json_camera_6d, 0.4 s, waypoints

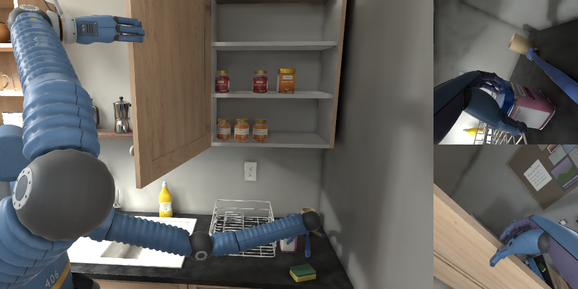R -243 -309 834, 34 -20 92, 94 8 -33, 43, tips 15 14 144, 23 72 142, 6 72 142, -10 73 137. L 354 440 1509, -37 75 55, -18 52 -84, 90, tips 15 5 144, 23 -100 142, 6 -99 142, -11 -100 137. Camera 1762, 0 -97 -22
{"right": {"position": [-0.243, -0.309, 0.834], "rotation": [0.002, -0.976, -0.217, 0.939, 0.076, -0.335], "gripper": 0.043, "thumb": [0.015, 0.014, 0.144], "index": [0.023, 0.072, 0.142], "middle": [0.006, 0.072, 0.142], "ring": [-0.010, 0.073, 0.137]}, "left": {"position": [0.354, 0.440, 1.509], "rotation": [0.912, 0.406, 0.052, -0.183, 0.519, -0.835], "gripper": 0.090, "thumb": [0.015, 0.005, 0.144], "index": [0.023, -0.100, 0.142], "middle": [0.006, -0.099, 0.142], "ring": [-0.011, -0.100, 0.137]}}

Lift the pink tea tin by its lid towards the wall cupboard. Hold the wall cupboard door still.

{"right": {"position": [-0.235, -0.314, 0.854], "rotation": [-0.001, -0.975, -0.221, 0.939, 0.075, -0.335], "gripper": 0.031, "thumb": [0.014, 0.017, 0.144], "index": [0.023, 0.064, 0.142], "middle": [0.006, 0.064, 0.142], "ring": [-0.010, 0.065, 0.137]}, "left": {"position": [0.356, 0.470, 1.515], "rotation": [0.913, 0.405, 0.052, -0.182, 0.518, -0.836], "gripper": 0.059, "thumb": [0.016, -0.019, 0.148], "index": [0.022, -0.085, 0.143], "middle": [0.006, -0.091, 0.142], "ring": [-0.011, -0.093, 0.137]}}
